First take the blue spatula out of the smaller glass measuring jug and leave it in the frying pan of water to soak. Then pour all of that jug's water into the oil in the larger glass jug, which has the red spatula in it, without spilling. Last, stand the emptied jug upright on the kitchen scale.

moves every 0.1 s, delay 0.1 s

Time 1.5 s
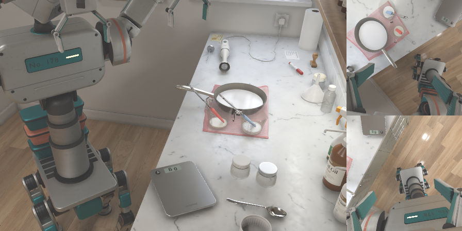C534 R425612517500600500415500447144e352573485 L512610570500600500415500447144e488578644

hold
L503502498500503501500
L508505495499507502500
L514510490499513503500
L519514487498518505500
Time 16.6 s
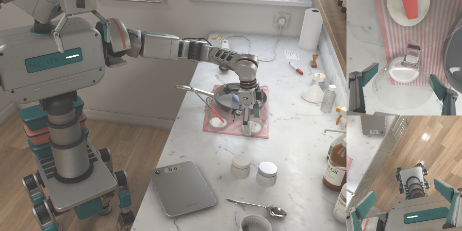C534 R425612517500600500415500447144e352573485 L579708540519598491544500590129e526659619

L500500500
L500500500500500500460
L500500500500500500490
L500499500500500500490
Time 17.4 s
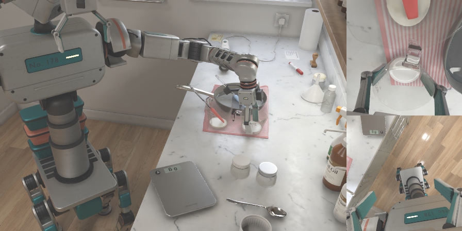C534 R426612517500600500415500447144e352573485 L579708540519598491544500590099e526659619

hold
hold
hold
L500498500
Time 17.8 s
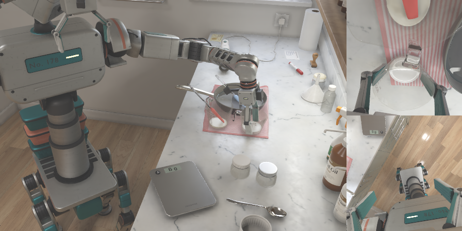C534 R426612517500600500415500447144e352573485 L579708540519598491544500590099e526659619

hold
hold
hold
L499492500
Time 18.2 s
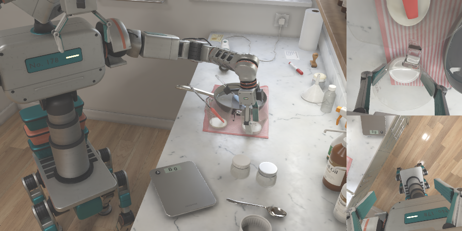C534 R426612517500600500415500447144e352573485 L579708540519598491544500590099e526659619

L500486500
L504479500500496500500
L509476499500491500500
L512478498500485500500e504487485
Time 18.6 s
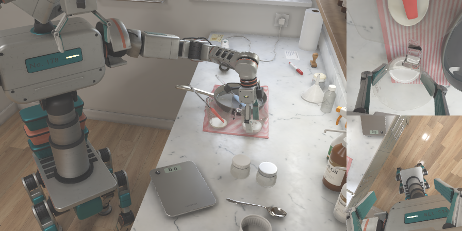C534 R426612517500600500415500447144e352573485 L580705540519598491544500590099e526658618

L514482497500480500500e504485483
L512486496500477500500e504485481
L509488494500475500500e503486481
L506489492500475500500e502487481
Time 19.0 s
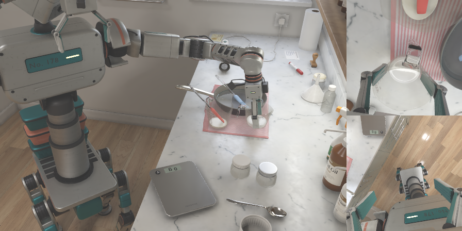C534 R426612517500600500415500447144e352573485 L584699540520598494526500597099e527654613

L503489491500475499500e502486482
L499488489500475499500e502485480
L496487488500475500500e501484480
L492487487500475500500e501484479
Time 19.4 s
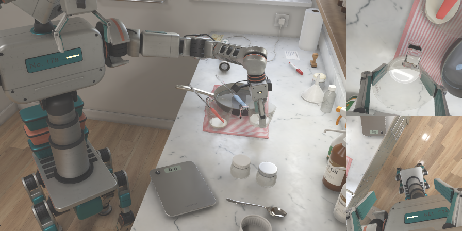C534 R426612517500600500415500447144e352573485 L585696537521598500499500600099e528650607

L489486486500475500500e500483481
L486486485500475500500e500482480
L483485484500475500500e499484480
L480484484500475500500e498483482
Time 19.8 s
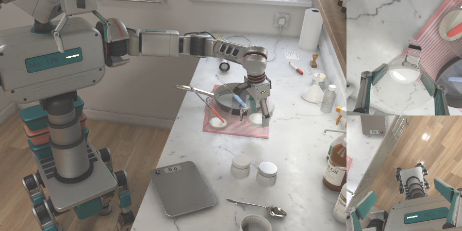C534 R426612517500600500415500447144e352573485 L582693533520598506472500596099e528645601

L477484483500475500500e498482481
L475484483500475500500e497482483
L472484482500475501500e496481483
L470484483499476502500e497482484
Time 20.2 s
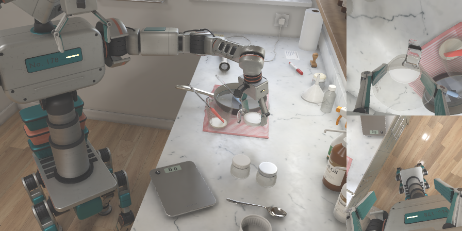C534 R426612517500600500415500447144e352573485 L576688527518598511446500584099e527640595

L470484484497477504500e497484489
L469485485493478507500e499488496
L469486486490479508500e500493505
L469488487488480509500e501497512
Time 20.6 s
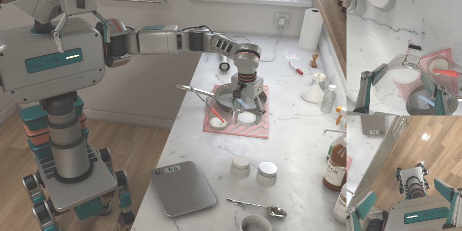C534 R426612517500600500415500447144e352573485 L566684522511599512427500568099e527635591

L469489489487480509500e503503515
L469491490487481509500e502509521
L469493493486481508500e504515524
L469494495486481507500e503517529
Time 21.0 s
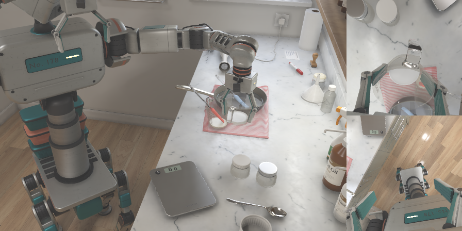C534 R425612517500600500415500447144e352573485 L556681518501600500413501550099e527635595

L470497500485480507500
L474501506485481506500
L479506512486482505500
L486511517488485504500
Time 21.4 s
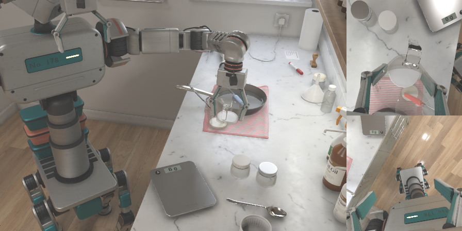C534 R426612517500600500415500447144e352573485 L547680518495599484405501531099e528641605

L491512519490488503500
L496509515494492502500
hold
hold
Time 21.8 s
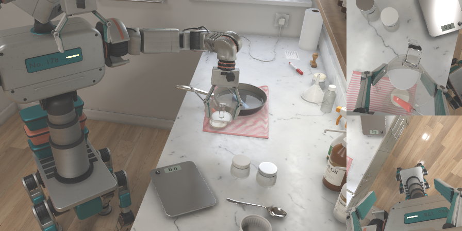C534 R426612517500600500415500447144e352573485 L543684523495596472401500516099e527647619

hold
hold
hold
hold
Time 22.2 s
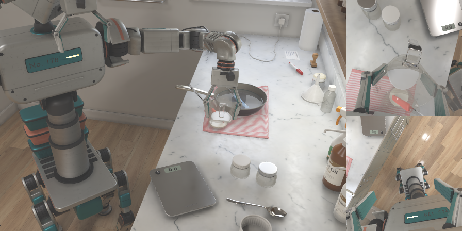C534 R426612517500600500415500447144e352573485 L543684524495596471401499515099e527647621

hold
L499500500
hold
hold
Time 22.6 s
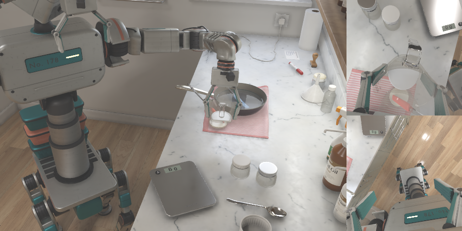C534 R426612517500600500415500447144e352573485 L543684524495596471401500515099e527647621

hold
hold
L500496501495500500500
L501494502489499501500
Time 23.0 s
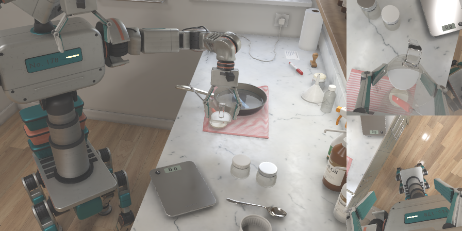C534 R426612517500600500415500447144e352573485 L543685524495596471401500515099e527647621

L501491505483499502500
L501490507479499503500
L501489507478499503500
L501489507479500503500
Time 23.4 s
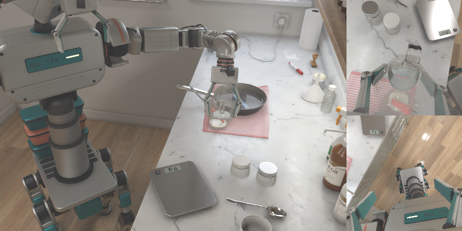C534 R426612517500600500415500447144e352573485 L544683524494591458401500514099e525647630

L501489506481500502500
L501490505483500502500
L500492504484500502500
L500494503485500502500
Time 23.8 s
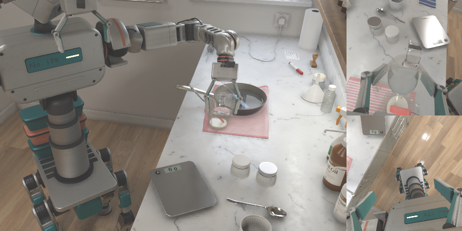C534 R426612517500600500415500447144e352573485 L544680526492579440401500514099e520644643

L500494503486500502500
L500494503486500502500
L500494504486499502500
L501495504486499502500
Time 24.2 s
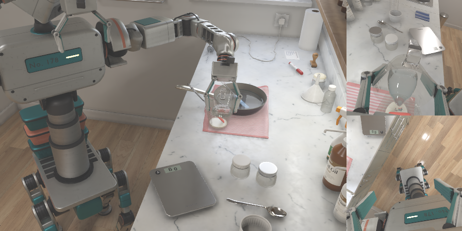C534 R426612517500600500415500447144e352573485 L544679527490569428401500514099e516640651

L501496505486499502500
L501495504486500502500
L501493505486500502500
L501492505487500502500
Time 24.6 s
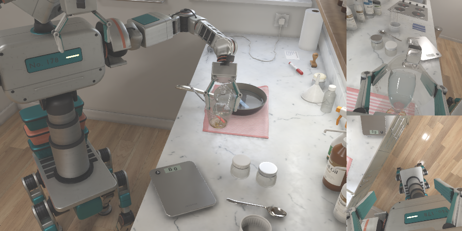C534 R426612517500600500415500447144e352573485 L544677528488555417401500514099e512636658

L501491505487500502500
L501491505487500502500
L501491506486500502500
L501491506486500502500
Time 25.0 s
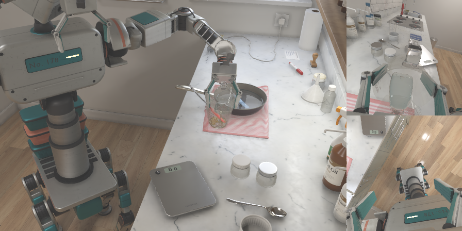C534 R426612517500600500415500447144e352573485 L544675530487544411401500514099e510636660

L501491507485500502500
L501491508484500502500
L501491509483500503500
L501490509482500503500
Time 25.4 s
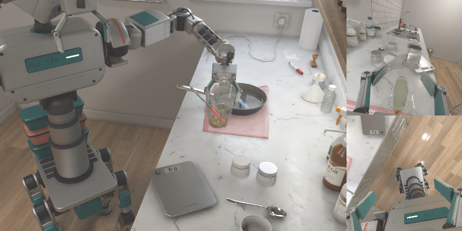C534 R426612517500600500415500447144e352573485 L545672532486527405401500514099e507638664

L501491509482500503500
L502492508484499502500
L501494506489499501500
L501496503
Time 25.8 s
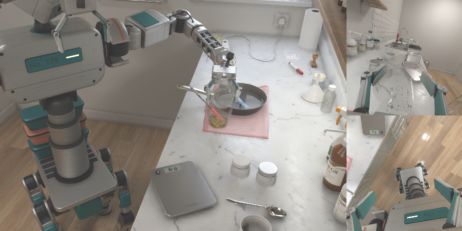C534 R426612517500600500415500447144e352573485 L545670534486510402401499514099e507641665

hold
hold
hold
hold
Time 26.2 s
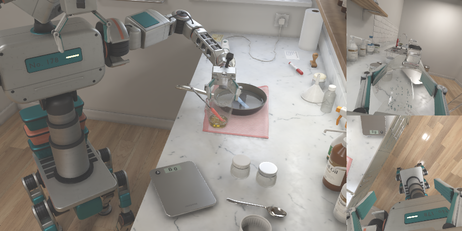C534 R426612517500600500415500447144e352573485 L545670535486505401401499514099e506642665

hold
hold
hold
hold
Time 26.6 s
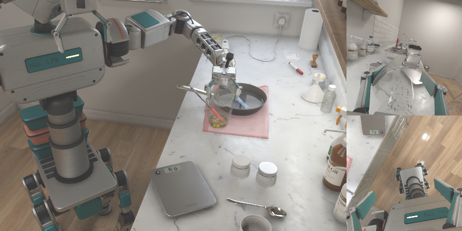C534 R426612517500600500415500447144e352573485 L545669535486505401401499514099e506642665

hold
hold
hold
hold
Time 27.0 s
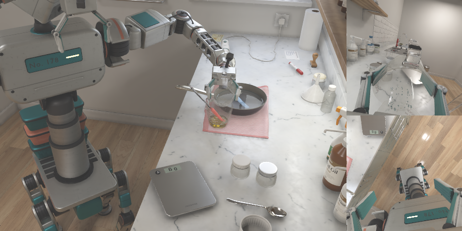C534 R426612517500600500415500447144e352573485 L545670535486505401401499514099e506642665

hold
hold
hold
hold
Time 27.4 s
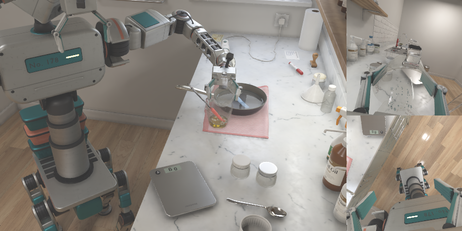C534 R426612517500600500415500447144e352573485 L545670535486505401401499514099e506642665

hold
hold
hold
hold
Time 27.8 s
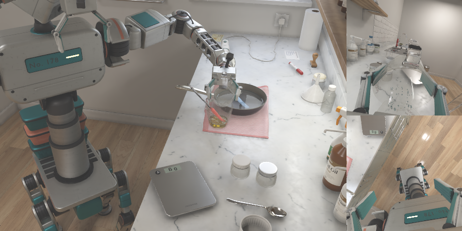C534 R426612517500600500415500447144e352573485 L545670535486505401401499514099e506642665

hold
hold
hold
hold
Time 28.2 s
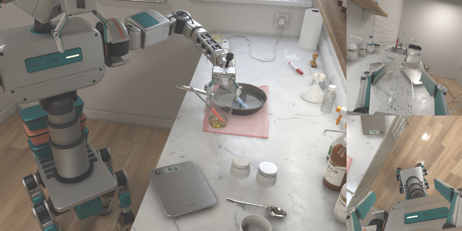C534 R426612517500600500415500447144e352573485 L545670535486505401401499514099e506642665

hold
hold
hold
hold
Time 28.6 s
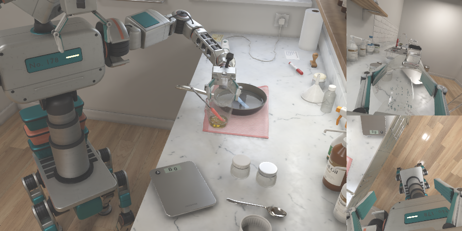C534 R426612517500600500415500447144e352573485 L545670535486505401401499514099e506642665

hold
hold
hold
hold
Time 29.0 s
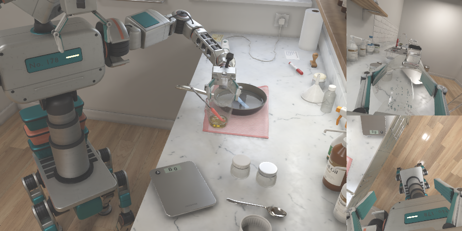C534 R426612517500600500415500447144e352573485 L545670535486505401401499514099e506642665

hold
hold
hold
hold
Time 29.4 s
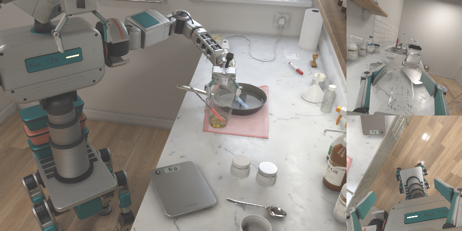C534 R426612517500600500415500447144e352573485 L545670535486505401401499514099e506642665

hold
hold
hold
hold
